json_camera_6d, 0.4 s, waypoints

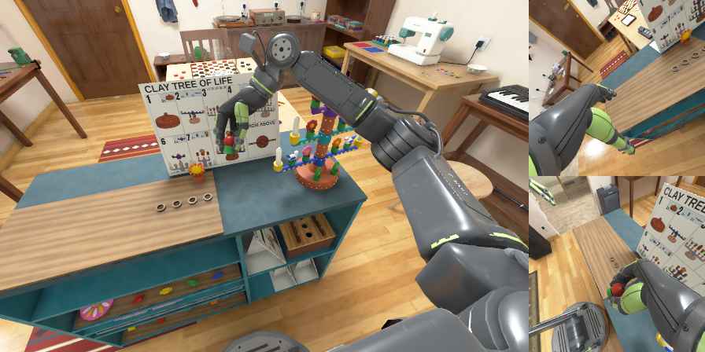R -78 -67 477, -11 99 7, -86 -14 50, 14, tips 15 32 124, 24 63 125, 6 61 125, -10 42 56, -22 42 51. L -486 89 285, -1 70 72, 30 68 -67, 96, tips 15 12 123, 21 -106 124, 4 -106 125, -13 -107 122, -28 -104 102. Base. Camera 531, 0 -71 -71
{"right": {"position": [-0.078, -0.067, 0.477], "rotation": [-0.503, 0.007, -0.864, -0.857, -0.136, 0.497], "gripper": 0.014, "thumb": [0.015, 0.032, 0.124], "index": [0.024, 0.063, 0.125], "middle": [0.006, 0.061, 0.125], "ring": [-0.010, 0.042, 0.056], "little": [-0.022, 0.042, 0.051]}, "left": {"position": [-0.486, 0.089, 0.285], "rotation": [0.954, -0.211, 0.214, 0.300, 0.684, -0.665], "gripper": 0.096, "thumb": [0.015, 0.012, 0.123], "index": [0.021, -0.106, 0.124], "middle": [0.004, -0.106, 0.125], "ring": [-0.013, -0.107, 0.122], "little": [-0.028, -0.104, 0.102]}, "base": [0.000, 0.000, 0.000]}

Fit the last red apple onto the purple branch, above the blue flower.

{"right": {"position": [0.052, -0.162, 0.436], "rotation": [-0.521, -0.216, -0.826, -0.828, -0.106, 0.551], "gripper": 0.000, "thumb": [0.016, 0.048, 0.119], "index": [0.022, 0.054, 0.123], "middle": [0.006, 0.052, 0.122], "ring": [-0.011, 0.042, 0.056], "little": [-0.022, 0.042, 0.051]}, "left": {"position": [-0.486, 0.089, 0.286], "rotation": [0.954, -0.210, 0.215, 0.300, 0.684, -0.665], "gripper": 0.096, "thumb": [0.015, 0.012, 0.123], "index": [0.021, -0.106, 0.124], "middle": [0.004, -0.106, 0.125], "ring": [-0.013, -0.107, 0.122], "little": [-0.028, -0.104, 0.102]}, "base": [0.000, 0.000, 0.000]}
